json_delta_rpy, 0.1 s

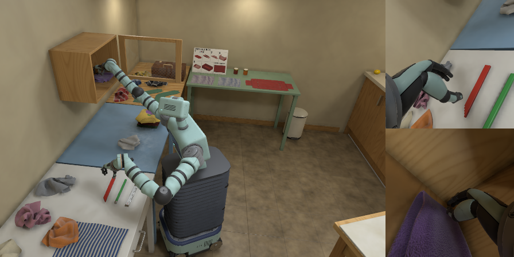R 505 -798 409, 16 -42 -89, 57 -70 44, 13, tips 14 49 97, 18 73 106, 4 76 105. L 561 82 142, 9 -11 -99, -66 74 -14, 42, tips 13 -12 105, 18 -67 105, 4 -67 105. Base. Camera 610 1334 1227, -34 -77 -54, -93 37 5

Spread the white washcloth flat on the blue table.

{"right": {"grip": 0.17}}
